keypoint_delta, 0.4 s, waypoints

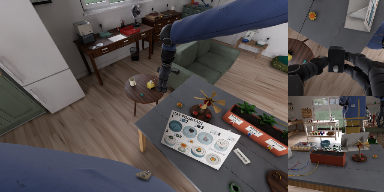R 131 561 575, 1 100 1, -34 1 -94, 31, tips 0 -27 176, 15 26 178, -15 26 178. Base. Camera 1713, 0 75 66, 100 0 0

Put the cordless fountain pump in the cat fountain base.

R501499500494501486504500513t500514495i500489497m500489497 B500500426
